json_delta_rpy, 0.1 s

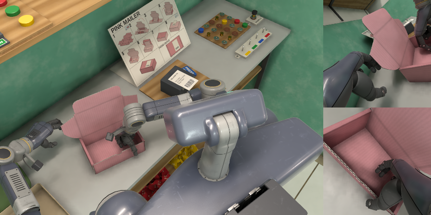R 444 7 31, -34 -2 -94, 93 13 -34, 69, tips 14 6 125, 24 92 125, 7 88 126, -10 40 66, -22 39 60. L 597 218 117, 22 -46 -86, -38 77 -51, 44, tips 15 -17 125, 24 -76 125, 6 -77 125, -10 -40 67, -21 -40 59. Base. Camera -184 289 1117, 52 -36 -78, -58 -81 -1

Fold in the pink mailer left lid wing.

{"right": {"position": {"x": -0.3, "y": -0.1, "z": 0.2}, "grip": 0.77, "thumb": {"thumb_x": 0.9, "thumb_y": -0.1, "thumb_z": 0.0}}, "left": {"position": {"x": -14.3, "y": -1.2, "z": -1.0}, "rotation": {"roll": 1.1, "pitch": 0.6, "yaw": 1.8}}}
